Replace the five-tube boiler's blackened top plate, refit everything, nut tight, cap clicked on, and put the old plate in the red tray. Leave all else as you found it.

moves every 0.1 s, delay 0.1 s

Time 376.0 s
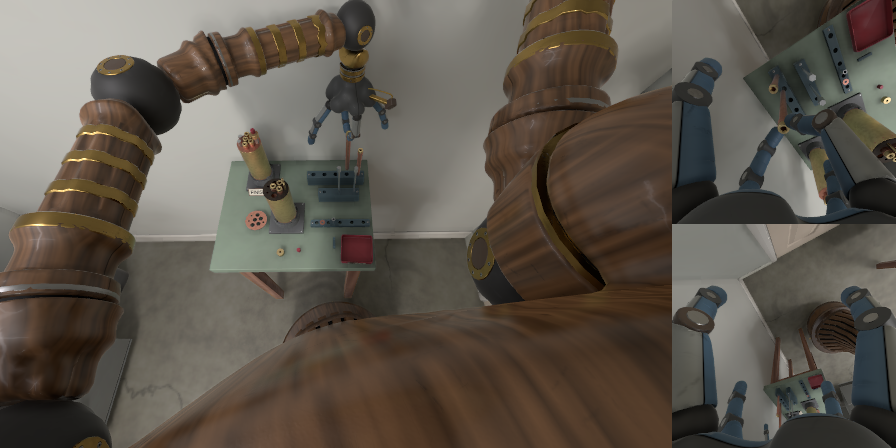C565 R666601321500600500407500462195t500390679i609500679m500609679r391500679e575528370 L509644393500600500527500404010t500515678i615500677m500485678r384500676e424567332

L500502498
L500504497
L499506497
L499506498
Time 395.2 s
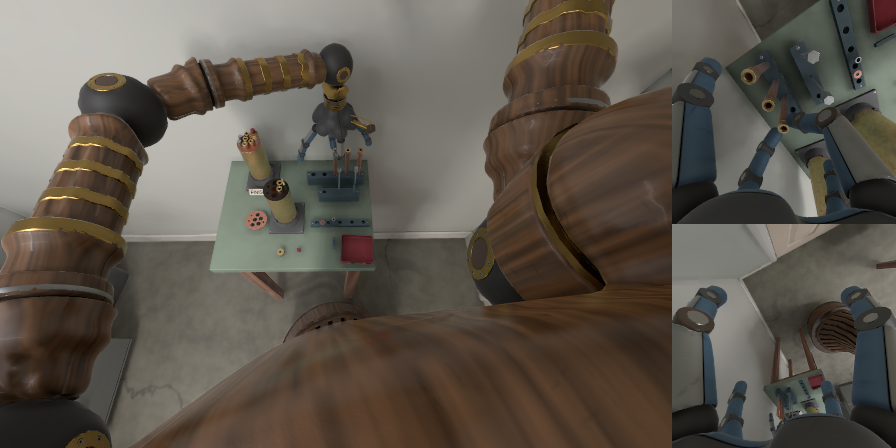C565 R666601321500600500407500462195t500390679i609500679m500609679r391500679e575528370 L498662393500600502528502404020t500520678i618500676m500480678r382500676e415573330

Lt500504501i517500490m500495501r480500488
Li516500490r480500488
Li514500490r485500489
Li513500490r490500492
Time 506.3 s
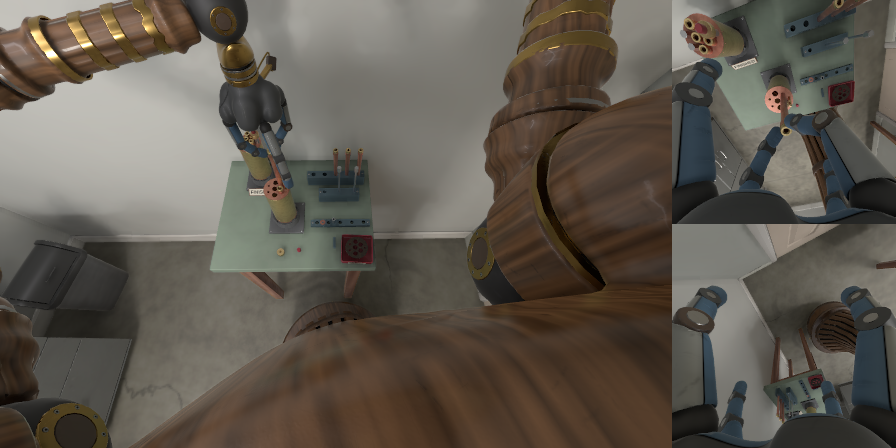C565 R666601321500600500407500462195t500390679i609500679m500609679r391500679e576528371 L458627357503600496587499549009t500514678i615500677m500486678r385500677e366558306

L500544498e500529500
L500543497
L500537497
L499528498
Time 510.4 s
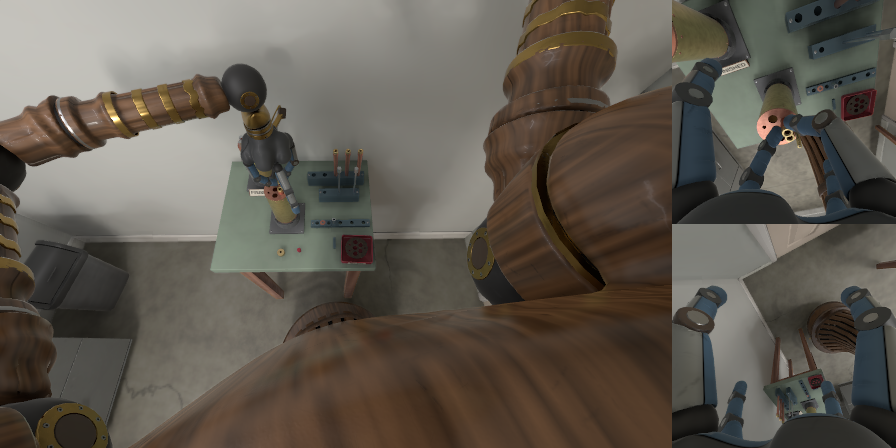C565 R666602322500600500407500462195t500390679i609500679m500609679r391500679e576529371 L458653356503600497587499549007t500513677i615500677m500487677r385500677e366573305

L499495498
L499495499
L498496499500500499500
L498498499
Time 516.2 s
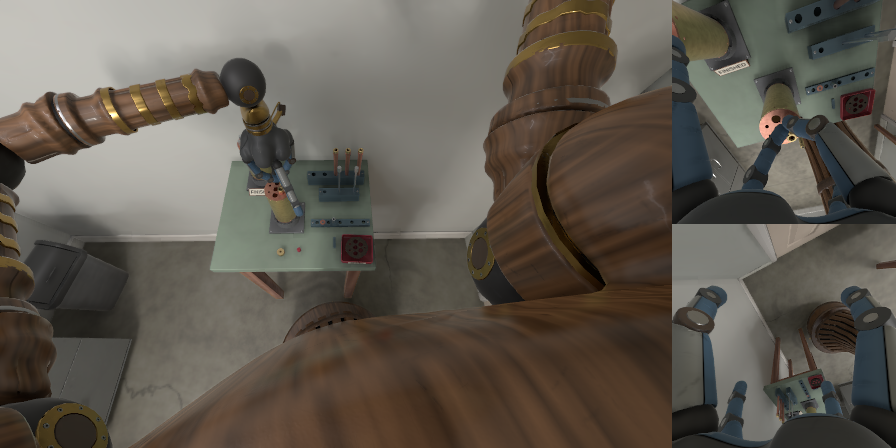C565 R666601321500600500407500462195t500390679i609500679m500609679r391500679e576528371 L458650357503600496587500549001t500512678i644500659m500491676r359500662e367572306

L500485495502500501500t500512500r495500496
L500485494503500502500m500489502r495500496
L501489493503500502500m500495501r497500497
L501495495502500501500m500498501r499500499
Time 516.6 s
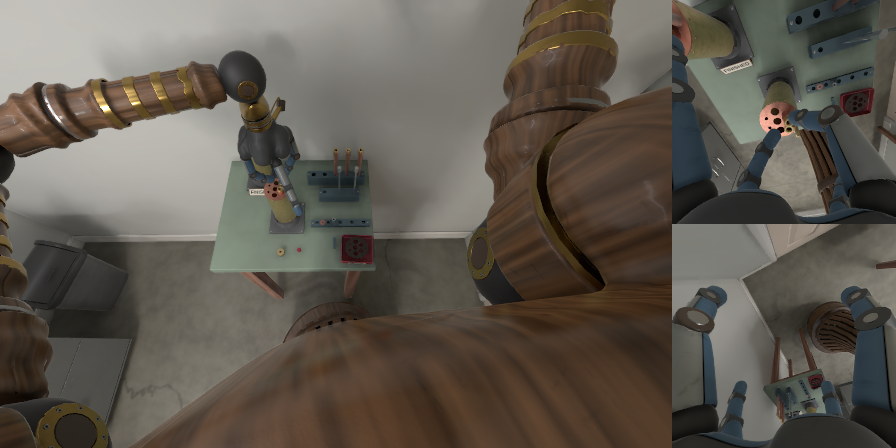C565 R666601321500600500407500462195t500390679i609500679m500609679r391500679e576528371 L459645355500600500587500549025t500522679i646500658m500478678r356500659e366568306

hold
Lr497500497
hold
hold
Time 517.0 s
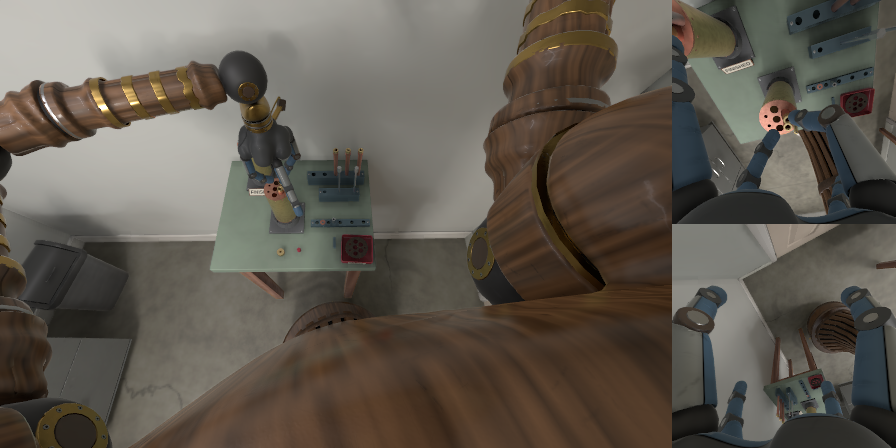C565 R666601321500600500407500462195t500390679i609500679m500609679r391500679e576528371 L459645355500600500587500549025t500523679i646500658m500478679r356500660e366568306

hold
L500503498
L500507498r496500496
L500510498
L501511498
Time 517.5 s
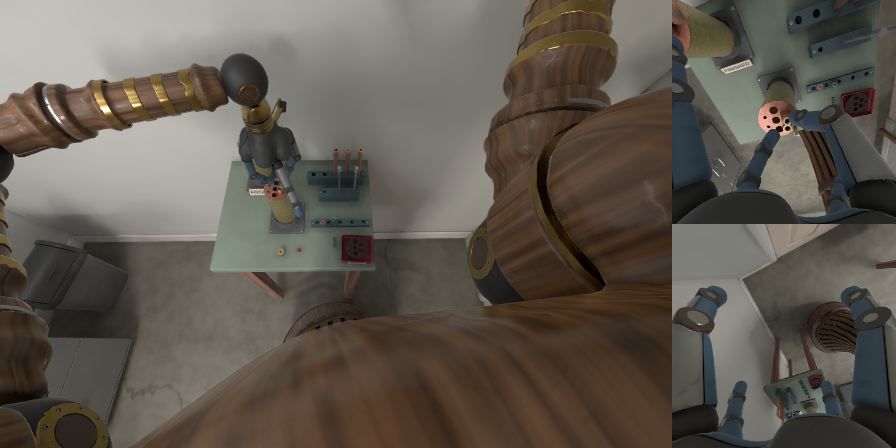C565 R666601321500600500407500462195t500390679i609500679m500609679r391500679e576528371 L459647355500600500587500549025t500523679i646500658m500478679r357500660e367569306

L501511498
L500508498
L500504498
hold
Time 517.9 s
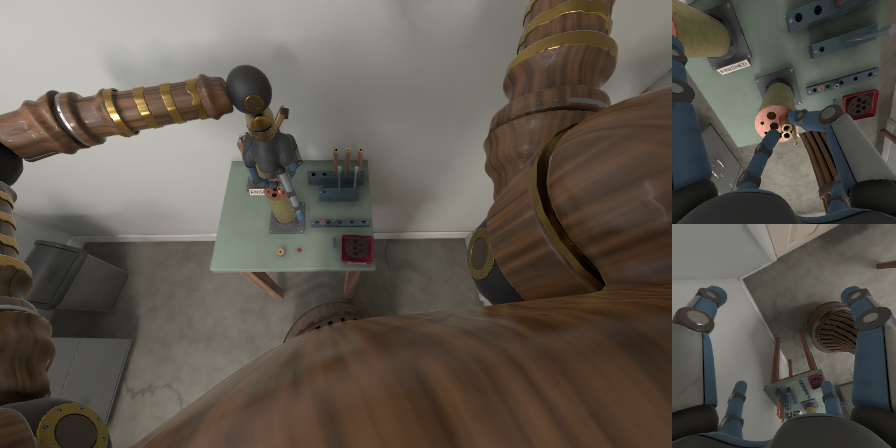C565 R666601321500600500407500462195t500390679i609500679m500609679r391500679e576528371 L459652355500600499587500549025t500523679i646500658m500478679r357500660e367571306

hold
hold
Lt500496500m500505500r497500498
hold
Lt500495500m500506500
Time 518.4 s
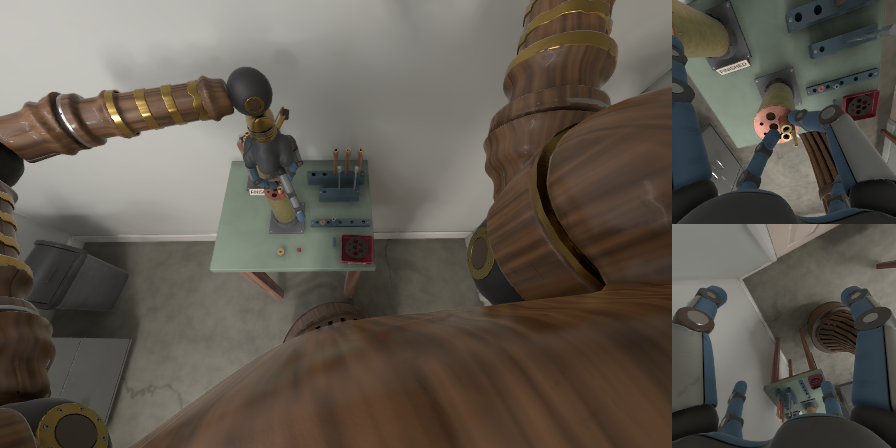C565 R666601321500600500407500462195t500390679i609500679m500609679r391500679e576528371 L459652355500600500587500549020t500520679i646500658m500480679r355500659e367571306

Lt500495500m500506499
Lm500506499
Lt500499500m500502499
Lt500494495i497500503m500511493r503500503
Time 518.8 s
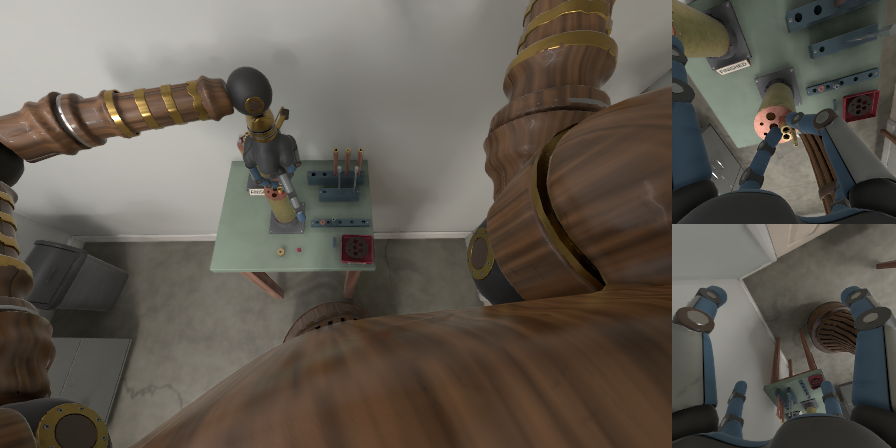C565 R666601321500600500407500462195t500390679i609500679m500609679r391500679e576528371 L459652355500600500587500549014t500517680i646500658m500484680r354500657e367571306

Lt500487491i493500506m500521487r508500506
Lt500482489i492500506m500526483
Lt500484490i492500506m500524484r508500506
Li492500506m499523485r508500506
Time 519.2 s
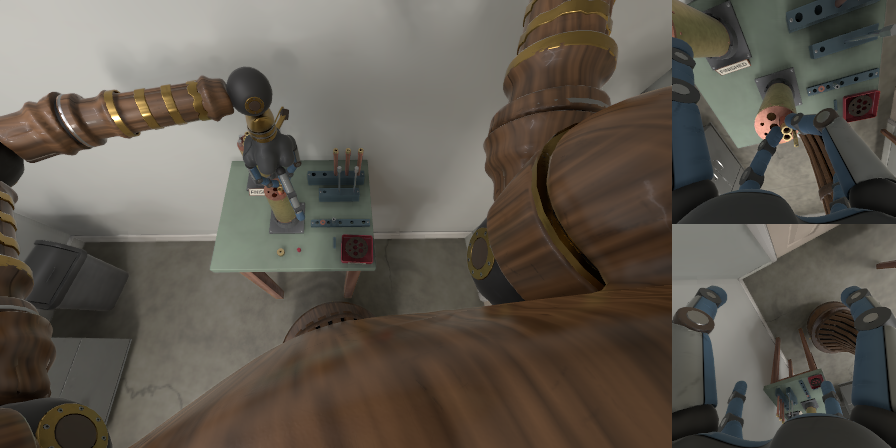C565 R666601321500600500407500462195t500390679i609500679m500609679r391500679e576528371 L459652355500600500587500549009t500515677i637500665m501487677r363500664e367571306

Li492500505r508500505
Li492500505r508500505
Li492500505r508500505
Li492500505r508500505
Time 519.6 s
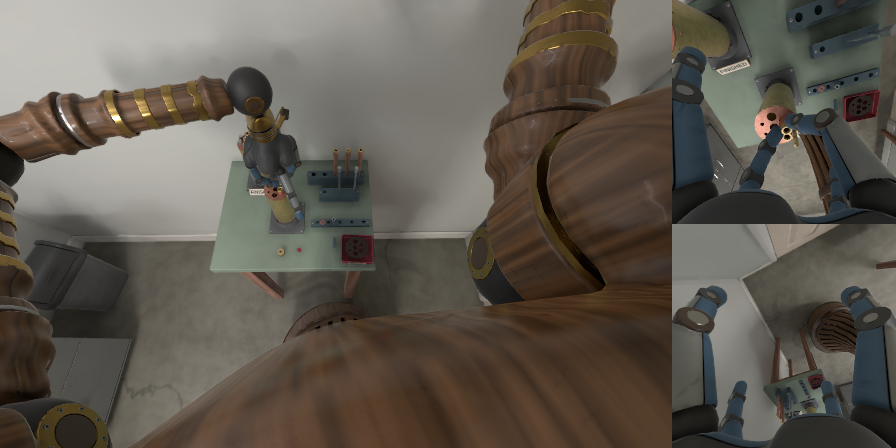C565 R666601321500600500407500462195t500390679i609500679m500609679r391500679e576528371 L459652355500600500587500549009t500515677i627500671m501487677r373500671e367571306

L500497498i492500505r508500504
L500494498i491500504r508500504
L499490499i493500503r507500504
L498488500
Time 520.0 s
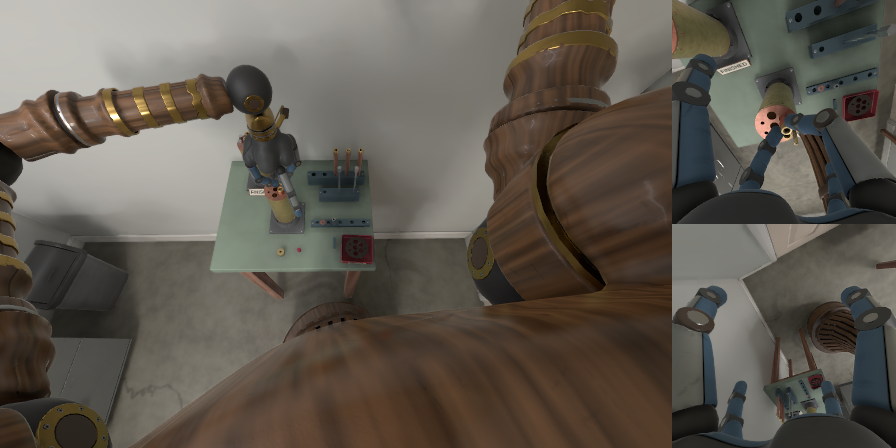C565 R666601321500600500407500462195t500390679i609500679m500609679r391500679e576528371 L459650355500600500587500549009t500515677i618500676m500487678r381500675e367570306

L497486500t500485491i498500501r504500502
L497482500
L498474499
L499464499
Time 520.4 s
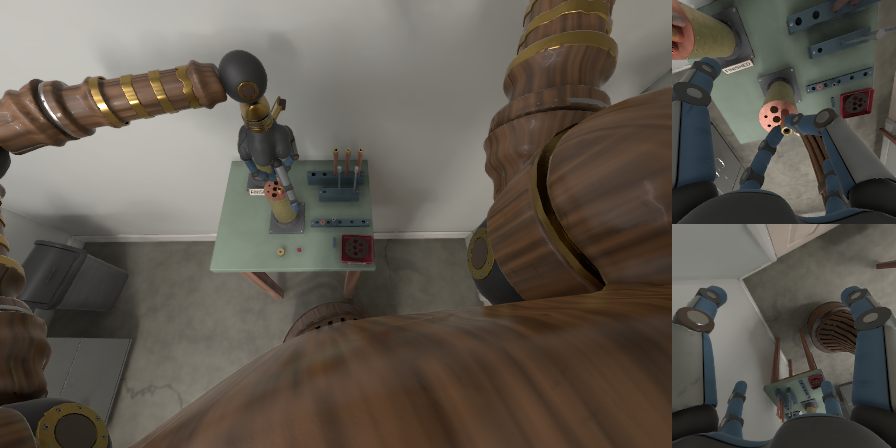C565 R666601321500600500407500462195t500390679i609500679m500609679r391500679e576528371 L459642355500600500587500549008t500515677i616500677m500487678r385500677e366566306

L500456499
L500451499e503477502
L500452498e504479502
L499458498
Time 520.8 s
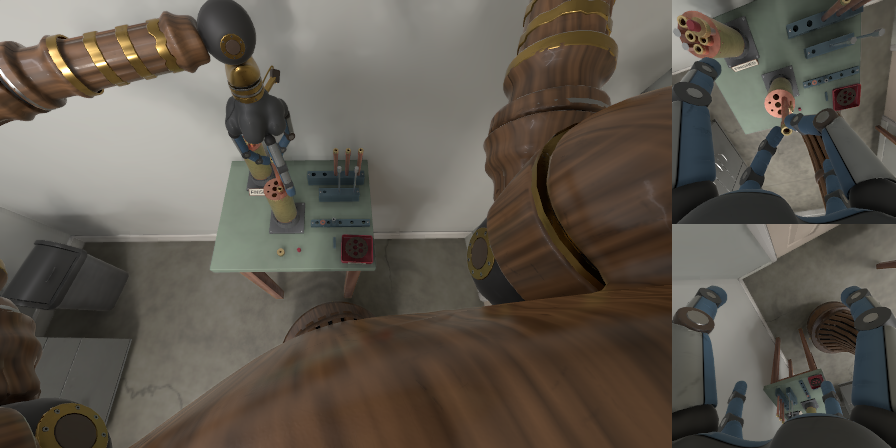C565 R666601321500600500407500462195t500390679i609500679m500609679r391500679e576528371 L459622355500600500587500549008t500515677i616500677m500487677r385500677e366555306

L499468499
L499479499
L499488498
hold
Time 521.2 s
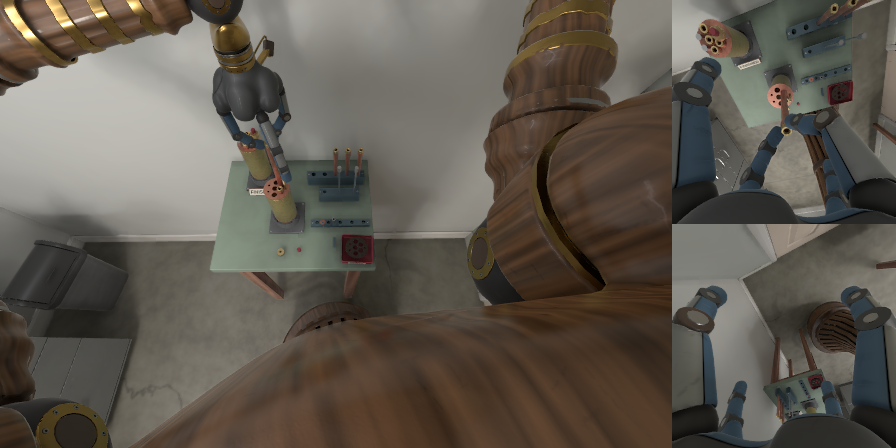C565 R666601321500600500407500462195t500390679i609500679m500609679r391500679e576528371 L459612355500600500587500549008t500515677i616500677m500487677r385500677e367550305

hold
hold
hold
hold
